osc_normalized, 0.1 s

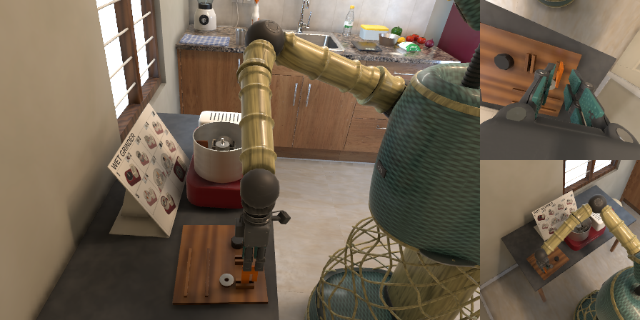R 580 231 122, -1 0 -100, -3 100 0, 28. Base. Camera 652 792 803, -4 -83 -56, -100 1 5

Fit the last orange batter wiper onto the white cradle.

[0.001, 0.000, -0.039, 0.000, 0.000, 0.000, 0.50, 0.000, 0.000, 0.000]
